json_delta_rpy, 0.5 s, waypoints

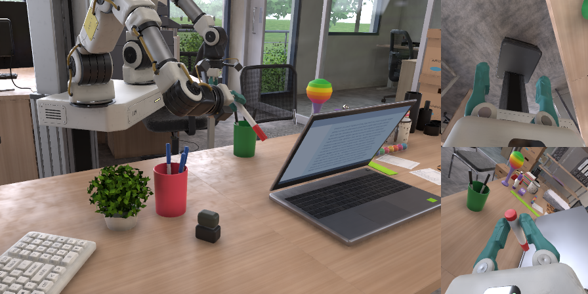R 497 -270 964, 44 87 -21, 69 -17 70, 15. L 351 120 906, 0 0 -100, 0 -100 0, 72. Camera 651 -1212 1171, -19 93 -32, 98 21 3

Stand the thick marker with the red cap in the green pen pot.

{"right": {"position": {"x": 3.1, "y": 91.9, "z": 9.7}, "rotation": {"roll": 10.7, "pitch": 26.5, "yaw": 27.1}, "grip": 0.00}, "left": {"position": {"x": 0.2, "y": 0.2, "z": -0.2}, "rotation": {"roll": -0.1, "pitch": 0.0, "yaw": 0.0}}}
